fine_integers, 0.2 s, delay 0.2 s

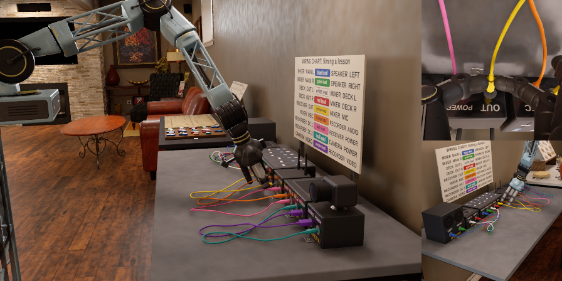R 834 -215 41, 42 -2 -91, 15 99 4, 7, tips 0 -17 158, 30 97 176, 0 13 162, -30 97 175. Camera 285 -1398 469, 29 94 -20, 95 -30 -3
83381,-21528,4111,2121,27009,134,665,0,-1686,15831,3034,9656,17553,0,1310,16166,-3034,9696,17514

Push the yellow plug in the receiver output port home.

82902,-21464,4037,1947,27020,172,1076,0,-1788,15729,3034,12318,15860,0,1574,15950,-3034,12443,15753
